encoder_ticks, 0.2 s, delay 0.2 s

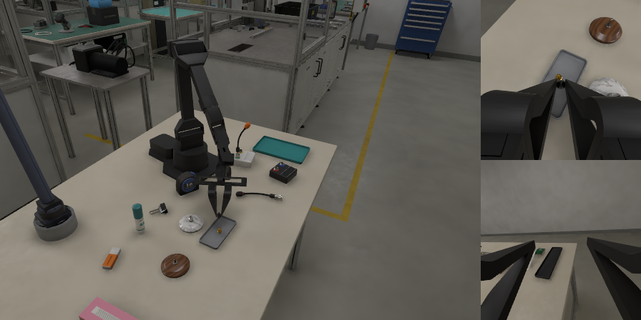R joints -77 -27 143 78 101 68, 281 -555 271, 88 47 -9, 46 -88 -10, 66. L joints 20 -8 145 71 22 80, 345 291 54, 38 -51 -77, -83 -56 -3, 11. Camera 771 -227 667, -48 69 -54, 80 60 5
1174,1741,3677,2939,3197,2820,66,2272,1961,3703,2853,2301,2959,11

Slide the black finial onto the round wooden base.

1174,1741,3677,2939,3197,2820,66,2406,2029,3551,2694,2379,3112,6
